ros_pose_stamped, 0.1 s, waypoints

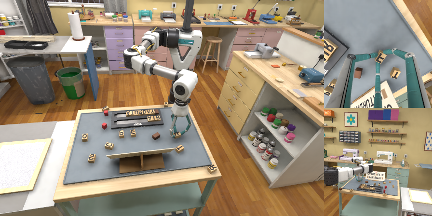R 670 -10 28, 0 0 -100, 86 52 0, 26, tips 0 -7 199, 22 12 199, -23 12 199. Base. Camera 1327 -64 721, -78 -4 -63, -10 99 6
pose: {position: {x: 0.6701, y: -0.0099, z: 0.0280}, orientation: {x: -0.491, y: -0.871, z: 0.001, w: 0.002}}
gripper: {position: 0.0260}
thumb: {thumb_x: 0.0000, thumb_y: -0.0069, thumb_z: 0.1986}
index: {index_x: 0.0223, index_y: 0.0121, index_z: 0.1991}
middle: {middle_x: -0.0227, middle_y: 0.0125, middle_z: 0.1992}
base: {forward: 0.0000, left: 0.0000, turn_left: 0.000}

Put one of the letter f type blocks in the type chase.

pose: {position: {x: 0.6627, y: -0.0306, z: 0.0669}, orientation: {x: -0.430, y: -0.903, z: -0.005, w: 0.006}}
gripper: {position: 0.0113}
thumb: {thumb_x: 0.0000, thumb_y: -0.0036, thumb_z: 0.1971}
index: {index_x: 0.0148, index_y: 0.0085, index_z: 0.1970}
middle: {middle_x: -0.0153, middle_y: 0.0089, middle_z: 0.1973}
base: {forward: 0.0000, left: 0.0007, turn_left: -0.001}
